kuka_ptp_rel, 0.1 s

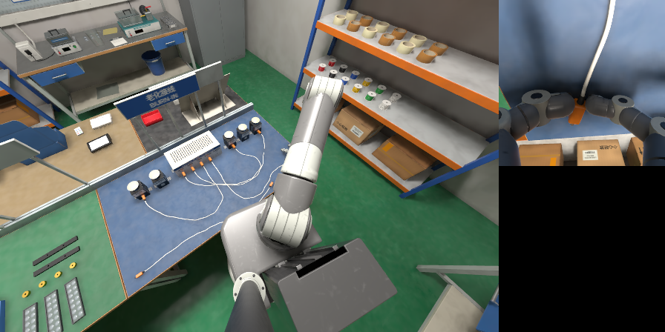R joints 44 65 -1 100 -34 7 -21, 439 -407 805, 7 -18 -98, 99 12 5, 10, tips 0 -20 157, 30 119 162, 0 14 160, -30 120 161. Torso joints 930. Base. Camera 2 130 1783, 46 -20 -86, -39 -92 0

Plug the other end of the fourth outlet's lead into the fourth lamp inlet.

GRIP(0.0)
SET_ring({ring_x 0.0, ring_y -1.5, ring_z 1.4})
